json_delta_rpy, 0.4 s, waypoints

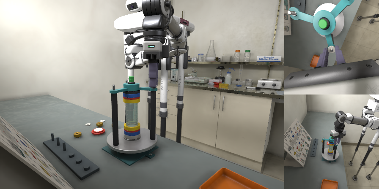R 653 442 232, 0 -1 -100, -89 -45 0, 22. Base. Camera 1077 737 302, -76 -61 -20, -63 78 0

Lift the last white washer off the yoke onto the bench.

{"arm": {"position": {"x": 3.3, "y": -21.1, "z": 43.4}, "rotation": {"roll": 0.2, "pitch": -0.3, "yaw": 0.1}, "grip": 0.11}, "base": {"forward": 0.1, "left": -0.3, "turn_left": 0.0}}
